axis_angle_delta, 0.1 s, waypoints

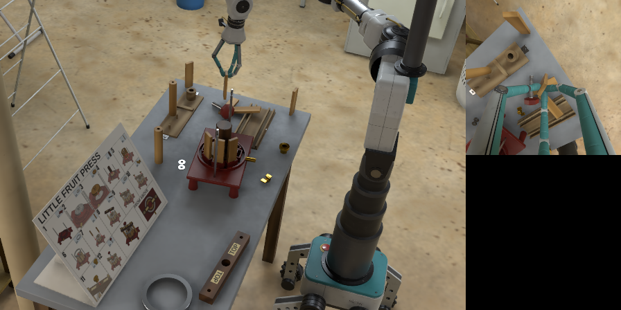R 585 -256 126, 7 3 -100, -93 -36 -7, 5, tips 0 -13 199, 5 6 198, -5 6 197. Base. Camera 119 1560 1378, 17 -73 -66, -96 -28 7

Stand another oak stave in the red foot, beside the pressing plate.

position: -6.9 6.9 6.3; rotation: -0.49 0.08 0.87 0.6; gripper: 0.0; thumb: 0.0 1.1 -0.4; index: -0.9 -0.8 -0.5; middle: 0.8 -0.8 -0.4
base: 0.0 0.0 0.0
